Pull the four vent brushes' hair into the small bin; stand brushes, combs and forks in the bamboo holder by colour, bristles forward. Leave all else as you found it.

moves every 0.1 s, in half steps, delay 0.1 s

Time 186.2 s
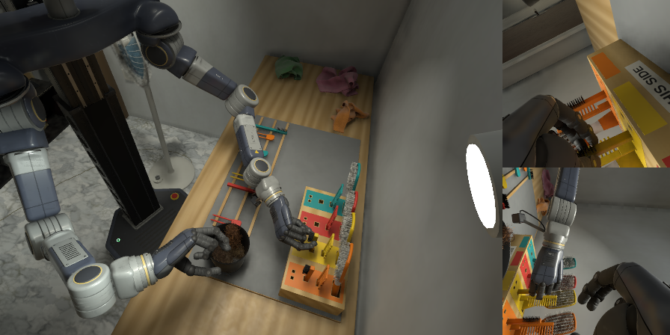C551 R494650309588547490529465589035t515522624i523571625m506571625r490541566l479539560e388667328 L551677334591527468533500594011t515466625i522441626m504441626r490460566l478461560e504656452

L464468540508500523500t500505500i500494500m500495500
L466480558512500537500t500504500i501496500m501497500
L465486565515500545500m502498500
L464488566516500547500i501500500
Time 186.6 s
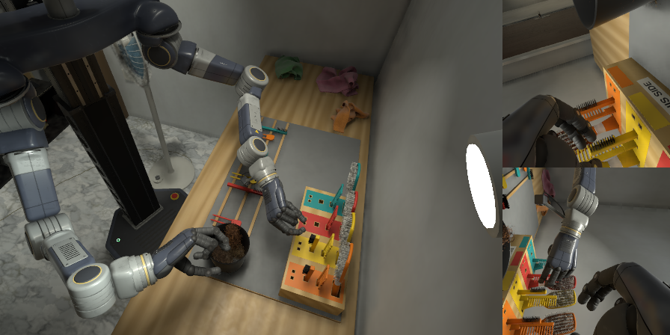C551 R494650309588547490529465589035t515522624i523571625m506571625r490541566l479539560e388667328 L542673345581551471533501594020t515471625i523436625m505436625r490460566l478461560e513639462

L464490566516500547500e526384538
L465492565516500547500e516388532
L469496563516500547500
L471502559516500547500
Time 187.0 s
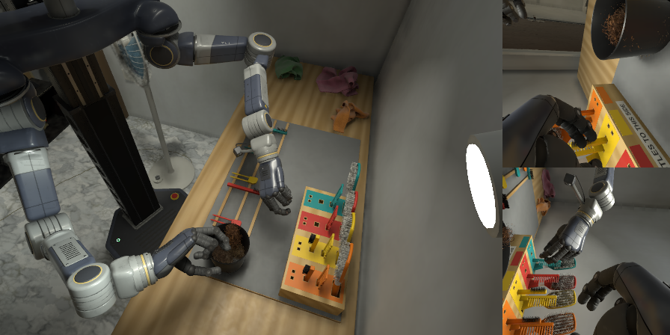C551 R494650309588547490529465589035t515522624i523571625m506571625r490541566l479539560e388667328 L534673360558578478533501594020t515471625i523436626m506436625r490460566l478461560e516616471

L473510555516498547500
L474516552515498545500
L476520551513500546500
L475524549514502548500
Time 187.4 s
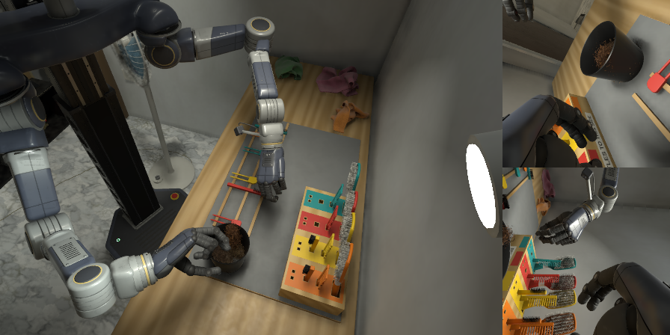C551 R494650309588547490529465589035t515522624i523571625m506571625r490541566l479539560e388667328 L527677372527595489532502595020t515471625i523436626m506436625r490460566l478461560e514615478

L475526549516500547500
L473526551515500545500e494532509
L473528551515500545500e495532503
L476534548514500544500e494536502
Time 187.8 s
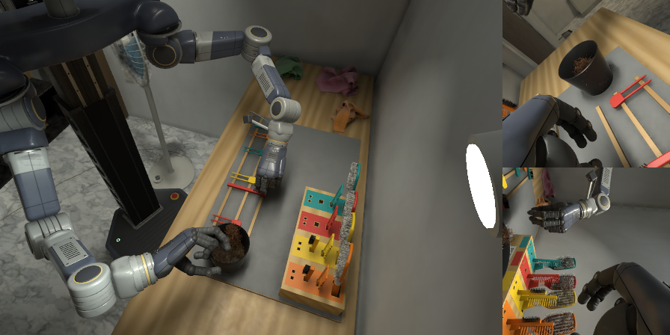C551 R494650309588547490529465589035t515522624i523571625m506571625r490541566l479539560e388667328 L520684384492600499532503595020t515471625i523436626m506436625r490460566l478461560e513623481

L482550535510500531500e493540497
L490560521506500517500e495540489
L494540509503500508500e498524489
hold
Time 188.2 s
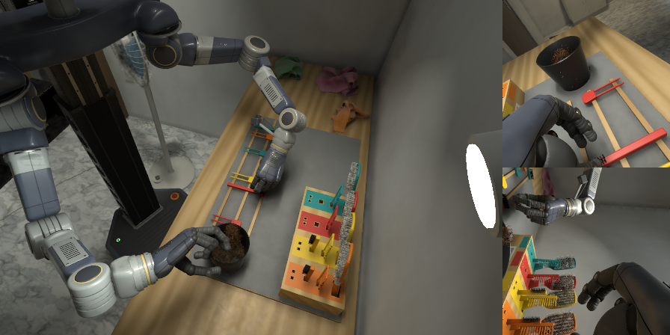C551 R494650309587547490529465589035t515522624i523571625m506571625r490541566l479539560e388667328 L517694389475597504532504595020t515471625i523436626m506436625r490460566l478461560e511631481

hold
hold
L497516502t500499500m500501500
L495532503501498497500
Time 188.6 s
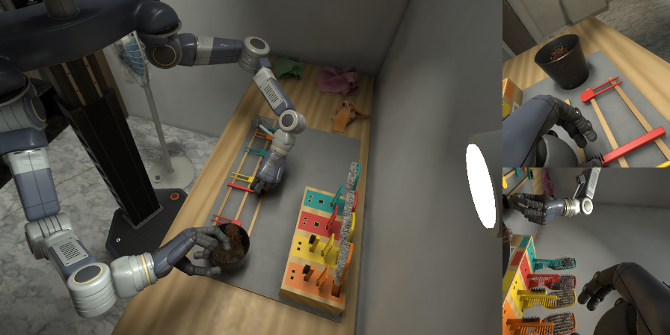C551 R494650309588547490529465589035t515522624i523571625m506571625r490541566l479539560e388667328 L517696390476597504531504595020t515471625i523436626m506436625r490460566l478461560e511631481

L497534502
L497530502
L496526500
L497522499
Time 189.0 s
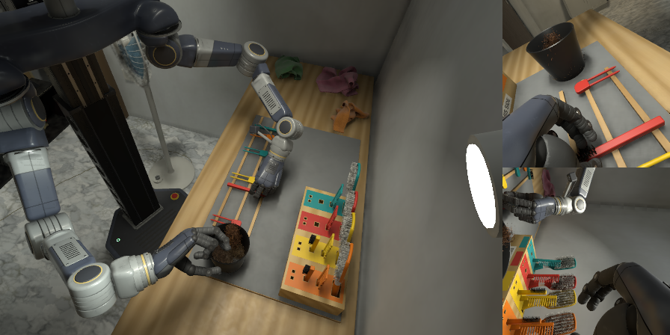C551 R494650309587547490529465589035t515522624i523571625m506571625r490541566l479539560e388667328 L516703390476597504531503595019t515470625i523436626m506436625r490460566l478461560e510636480

L498512501
hold
hold
L498498501t500493500i498507500m498507500
Lt500492500
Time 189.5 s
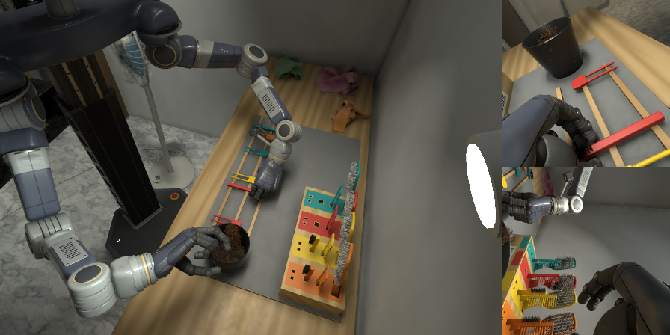C551 R494650309588547490529465589035t515522624i523571625m506571625r490541566l479539560e388667328 L516705390477597504531503595019t515470625i523436626m506437625r490460566l478461560e510637480

Lm499505500
Lt500496500m500502500
Lt500494498i499504499m500503499
Lt500491498i498506499m500504499
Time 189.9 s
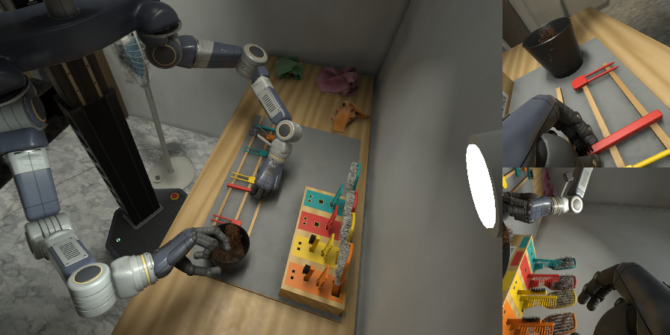C551 R494650309588547490529465589035t515522624i523571625m506571625r490541566l479539560e388667328 L516704390477597504531503595008t515464625i521441626m504442626r490460566l478461560e510637480

Lt500489496i498507498m500505498
Lt501488496i499509497m500505498
Lt501486495i500508497m501506497
Lt501485494i501507497
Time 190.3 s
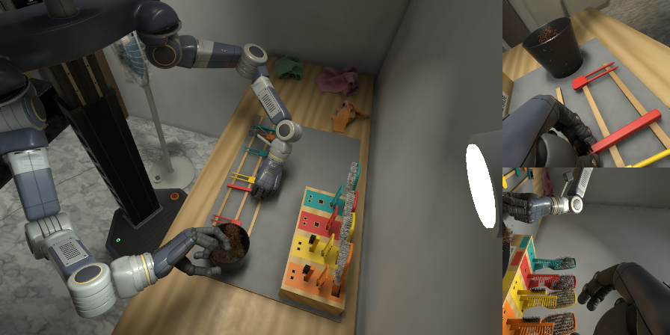C551 R494650309588547490529465589035t515522624i523571625m506571625r490541566l479539560e388667328 L516705390477597504531503595006t515464625i520442626m504443626r490460566l478461560e510637480

hold
hold
L496476500499502491500t498498500i500502500m499501500e505474508
L497452499497502481500t498497500i500503499m499501499
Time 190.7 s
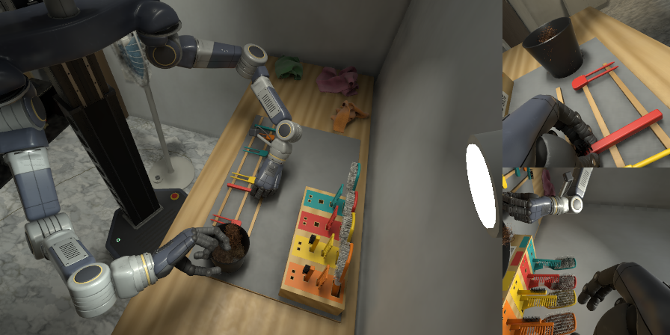C551 R494650309587547490529465589035t515522624i523571625m506571625r490541566l479539560e388667328 L516703390479598504531503595007t515464624i521442626m504442626r490460566l478461560e510634481

L503438493493502471500t498495500i500504499m499502499
L507434486491504463500t500492499i500505498m499503498
L518436479490506459500t501489498i499505498m500504498e509442506
L525440472491506456500t501487496i499506498m501505498
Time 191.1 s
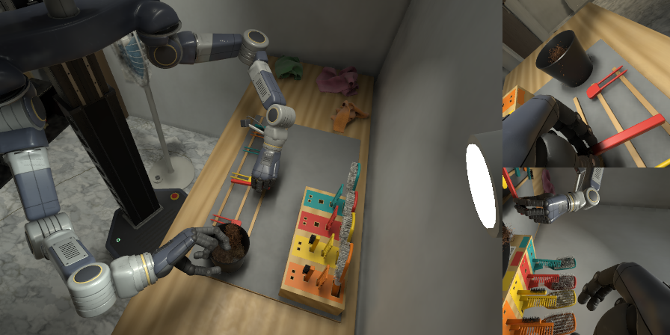C551 R494650309588547490529465589035t515522624i523571625m506571625r490541566l479539560e388667328 L520689387506600499534499594007t513465626i521443625m503442625r490460566l478461560e511623485

L527444468490506454500
L526444467490506454500
L526444469490506454500
L527446471489506453500e504446481
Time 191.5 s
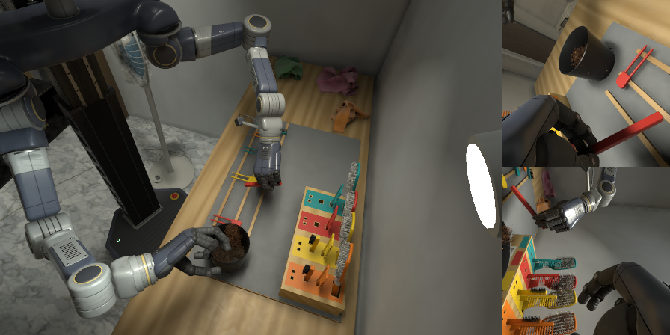C551 R494650309588547490529465589035t515522624i523571625m506571625r490541566l479539560e388667328 L528676379540591491537493592007t514463625i521442626m504442626r490460566l478461560e513611483

L528450470489506453500e504456483
L529454467490506454500
L531462466490506454500
L534470464489506453500
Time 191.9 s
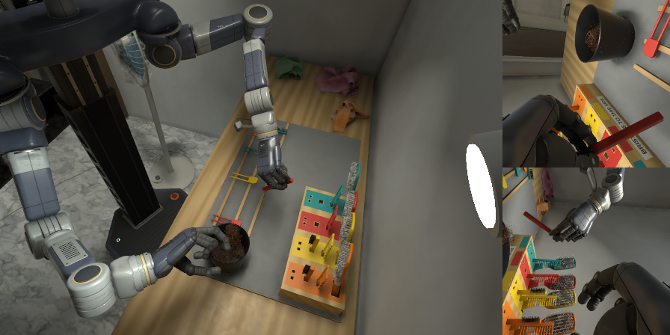C551 R494650309588547490529465589035t515522624i523571625m506571625r490541566l479539560e388667328 L536666371568571482538487592007t514463625i521442626m504442626r490460566l478461560e514606479

L536480460489506453500
L540488458489504453500
L541496457489504453500
L543500456488506451500
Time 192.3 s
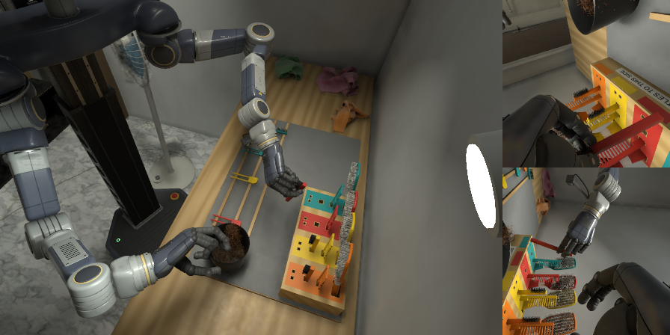C551 R494650309587547490529465589035t515522624i523571625m506571625r490541566l479539560e388667328 L546662362587541474536482591007t514463625i521442626m504442626r490460566l478461560e515622475

L545504455489506453500
L544512460491506456500
L535524473494504468500
L523532488495502482500
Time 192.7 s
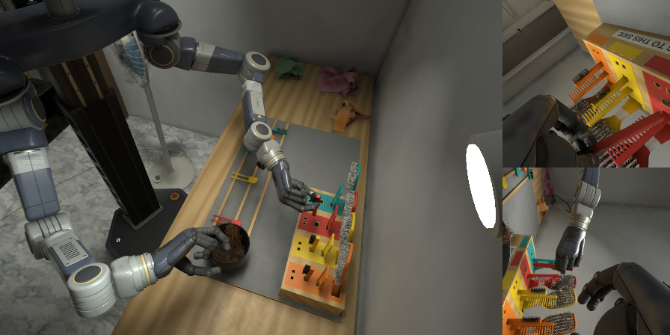C551 R494650309587547490529465589035t515522624i523571625m506571625r490541566l479539560e388667328 L555664353594511469533477592007t514463625i521442626m504442626r490460566l478461560e510642469

L511522498
hold
hold
hold
